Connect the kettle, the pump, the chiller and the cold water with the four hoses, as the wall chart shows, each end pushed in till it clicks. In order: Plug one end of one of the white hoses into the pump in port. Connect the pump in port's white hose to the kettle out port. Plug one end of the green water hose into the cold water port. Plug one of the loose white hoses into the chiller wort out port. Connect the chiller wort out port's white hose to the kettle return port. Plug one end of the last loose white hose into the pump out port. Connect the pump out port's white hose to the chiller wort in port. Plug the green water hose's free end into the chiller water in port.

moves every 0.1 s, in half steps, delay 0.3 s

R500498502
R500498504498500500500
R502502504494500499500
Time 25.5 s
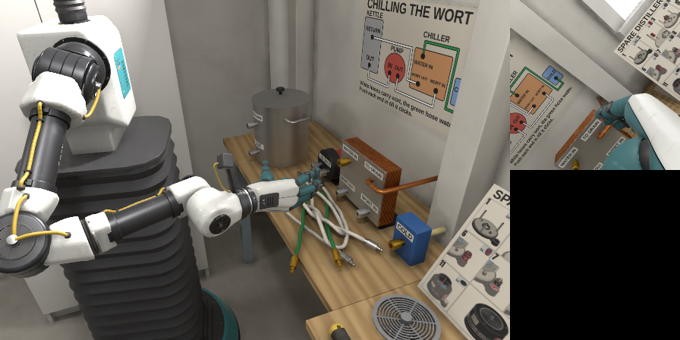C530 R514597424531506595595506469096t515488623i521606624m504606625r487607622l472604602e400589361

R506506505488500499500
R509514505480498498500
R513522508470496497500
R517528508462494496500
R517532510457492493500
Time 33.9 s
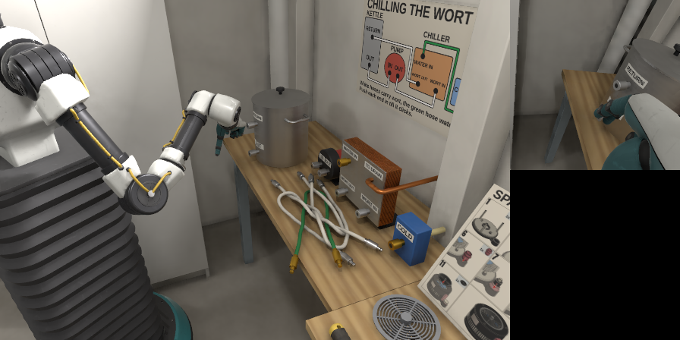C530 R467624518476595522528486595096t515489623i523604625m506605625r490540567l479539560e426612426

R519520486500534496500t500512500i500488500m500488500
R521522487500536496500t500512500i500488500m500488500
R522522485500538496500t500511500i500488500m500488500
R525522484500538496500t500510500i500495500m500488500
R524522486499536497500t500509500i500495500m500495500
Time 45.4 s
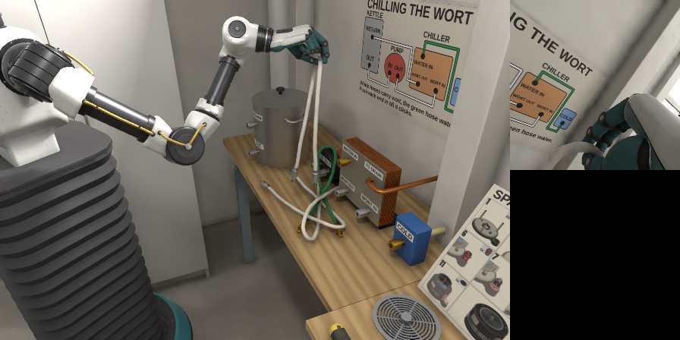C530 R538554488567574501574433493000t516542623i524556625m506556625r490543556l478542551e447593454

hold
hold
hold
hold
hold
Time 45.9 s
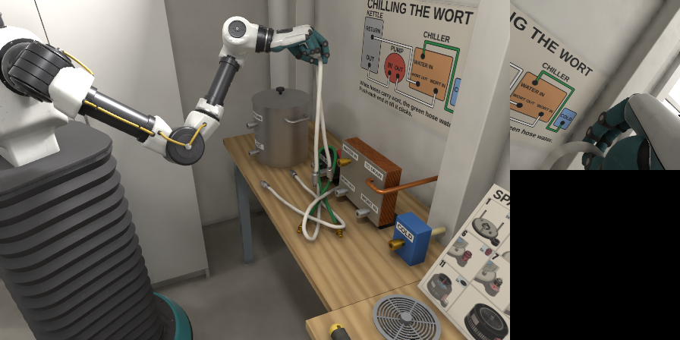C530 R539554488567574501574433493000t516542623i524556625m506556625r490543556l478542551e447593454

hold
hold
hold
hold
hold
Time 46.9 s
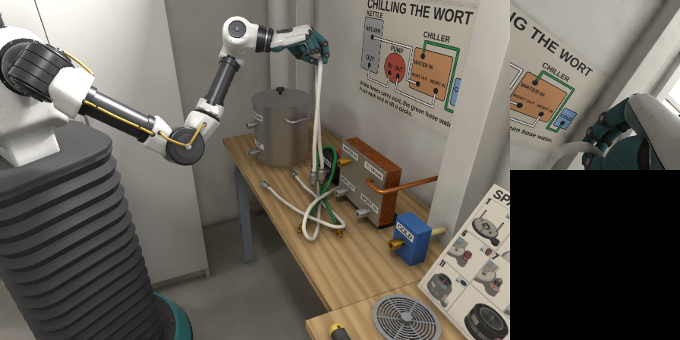C530 R539554488567574501574433493000t516542623i524556625m506556625r490543556l478542551e447593454

hold
hold
hold
hold
hold
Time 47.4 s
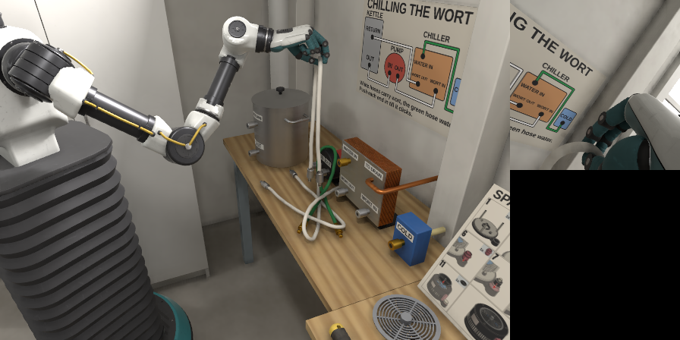C530 R538554488567574501574433493000t516542623i524556625m506556625r490543556l478542551e447593454

hold
hold
hold
hold
hold
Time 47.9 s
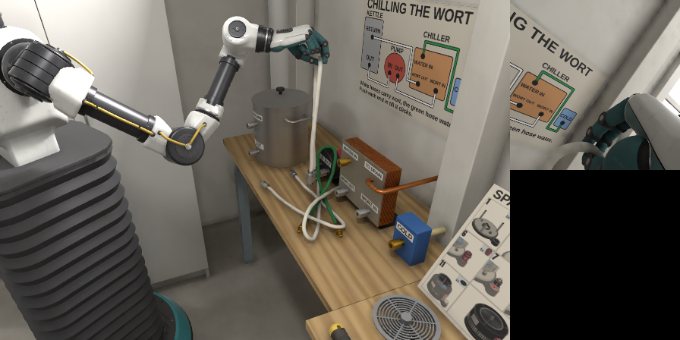C530 R538554488567574501574433493000t516542623i524556625m506556625r490543556l478542551e447593454

hold
hold
hold
hold
hold
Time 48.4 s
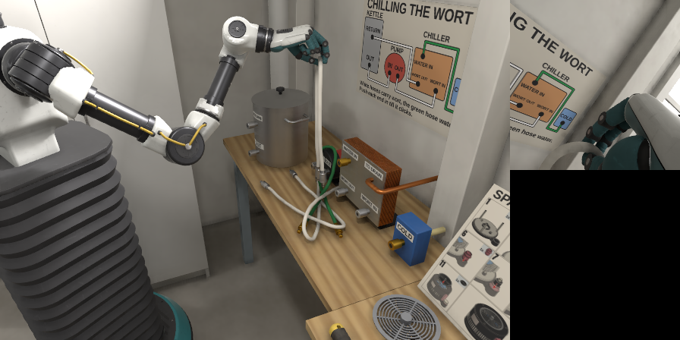C530 R538554488567574501574433493000t516542623i524556625m506556625r490543556l478542551e447593454

hold
hold
hold
hold
hold
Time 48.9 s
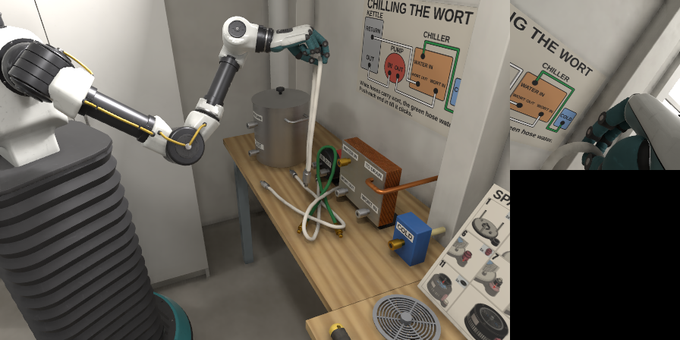C530 R538554488567574501574433493000t516542623i524556625m506556625r490543556l478542551e447593454

hold
hold
hold
hold
hold
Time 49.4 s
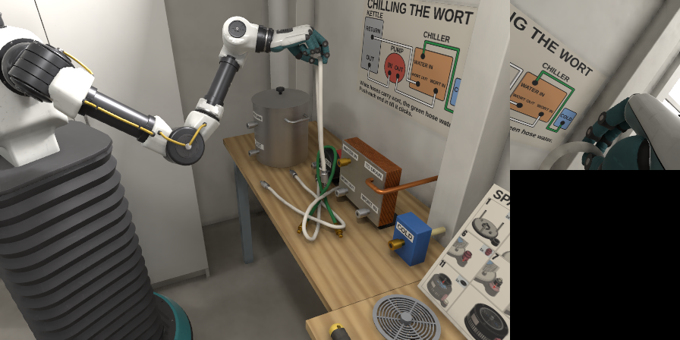C530 R538554488567574501574433493000t516542623i524556625m506556625r490543556l478542551e447593454

hold
hold
hold
hold
hold
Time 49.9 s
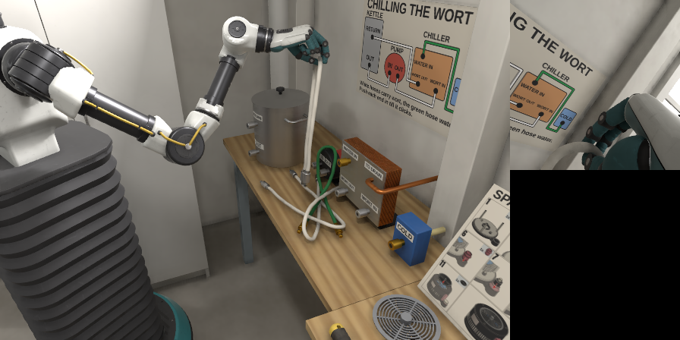C530 R538554488567574501574433493000t516542623i524556625m506556625r490543556l478542551e447593454

hold
hold
hold
hold
hold
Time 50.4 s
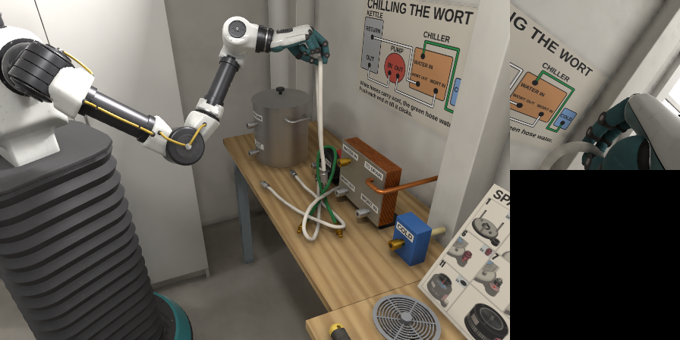C530 R539554488567574501574433493000t516542623i524556625m506556625r490543556l478542551e447593454

hold
hold
hold
hold
hold
